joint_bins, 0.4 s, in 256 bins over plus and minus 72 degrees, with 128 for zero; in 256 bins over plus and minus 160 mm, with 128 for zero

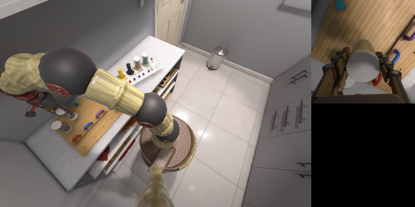R joints -22 20 23 75 0 61 80, 632 243 158, 0 0 -100, -85 -53 0, 54. Torso joints 174. Base. Camera 13 143 795, 25 -38 -89, -83 -55 1

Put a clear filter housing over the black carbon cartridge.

137 120 127 133 128 132 99 86 128 128 128 128
